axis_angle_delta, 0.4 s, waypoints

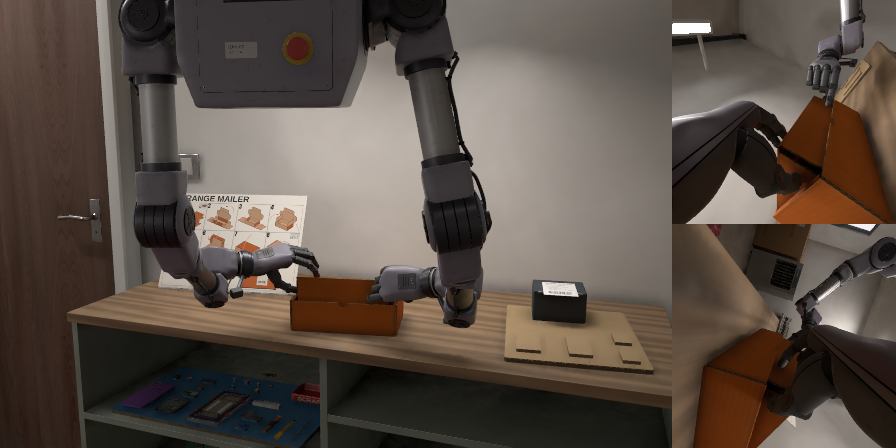R 350 -155 94, 85 39 -35, -38 92 10, 26, tips 15 18 125, 23 74 125, 5 43 72, -11 40 64, -27 38 58. L 389 34 114, 55 -55 -63, -3 74 -68, 47, tips 15 -16 124, 23 -78 125, 5 -78 125, -14 -79 122, -35 -79 109. Base. Camera -1072 -241 498, 98 13 -17, 13 -99 -1

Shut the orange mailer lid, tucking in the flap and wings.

right position: -0.1 -0.5 0.1; rotation: 0.38 0.03 0.93 0.9; gripper: 2.3; thumb: 0.0 0.2 0.0; index: 0.0 -0.1 0.0; middle: 0.0 0.0 0.1; ring: 0.0 0.0 0.0; little: 0.0 0.0 0.1
left position: 0.1 0.2 0.1; rotation: 0.99 -0.02 0.16 4.5; gripper: 5.1; thumb: 0.1 0.2 0.1; index: 0.0 -0.2 0.0; middle: 0.0 -0.2 0.0; ring: 0.0 -0.2 0.0; little: 0.0 -0.2 0.0
base: 0.0 0.0 0.0
